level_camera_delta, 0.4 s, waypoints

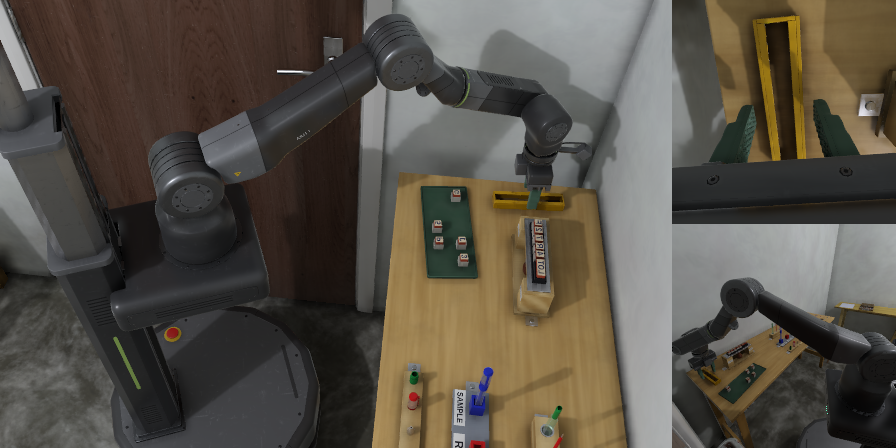R 423 1238 1062, 5 100 1, -6 2 -100, 51. Base. Camera 1274, 0 78 62, 100 1 0

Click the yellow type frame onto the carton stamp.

R500518500499500506460 B500500500
